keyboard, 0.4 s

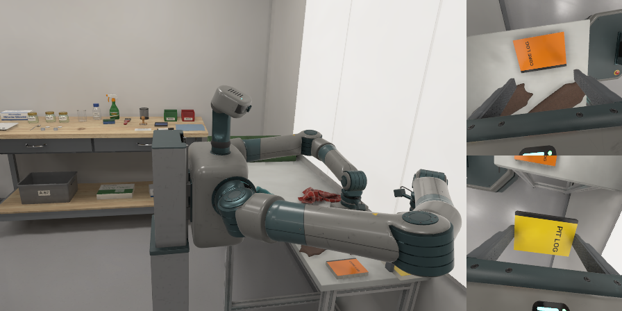R 546 579 800, 1 100 0, 98 -1 21, 124. L 439 675 1041, 0 100 1, -98 0 -20, 128. Base. Camera 1536, 1 31 95, 100 -4 0

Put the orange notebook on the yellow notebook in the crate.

R> a2 s4 e1 x12 L> d6 f41 s28
